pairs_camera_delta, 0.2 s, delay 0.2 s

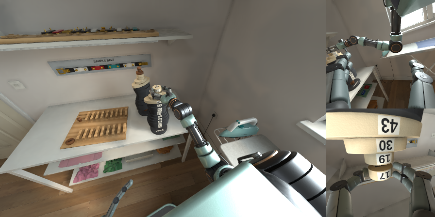R -33 -120 678, -55 -57 61, -83 39 -39, 54, tips 0 -36 145, 12 35 146, -12 35 147. L -79 320 354, 82 -42 37, 54 80 -27, 126, tips 0 75 145, 12 -74 147, -12 -74 147. Base. Head -26 43. Camera 784, 0 -73 -68

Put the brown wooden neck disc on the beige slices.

R: position x=+31 y=+22 z=-56 rotation rx=+1.4 ry=-0.6 rz=+1.1 grip=+19 thumb thumb_x=+0 thumb_y=-10 thumb_z=+0 index index_x=+0 index_y=+9 index_z=+0 middle middle_x=+0 middle_y=+9 middle_z=+0 | L: position x=+0 y=+0 z=+0 | base forward=+0 left=+0 turn_left=+0.0
